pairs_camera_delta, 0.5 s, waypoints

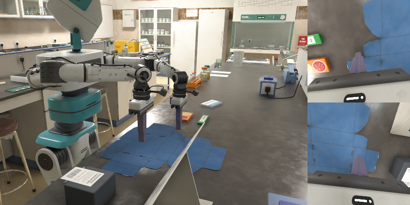R -46 141 1041, 0 96 30, -38 27 -88, 0. L 128 127 1359, 0 96 29, -39 26 -88, 0. Base. Camera 544, 0 -96 -29

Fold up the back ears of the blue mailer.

R: position x=+20 y=+93 z=-43 rotation rx=-0.3 ry=+0.1 rz=-0.2 grip=+1 | L: position x=+3 y=+12 z=+2 rotation rx=-0.1 ry=+0.0 rz=-0.1 grip=+1 | base forward=+0 left=+0 turn_left=+0.0
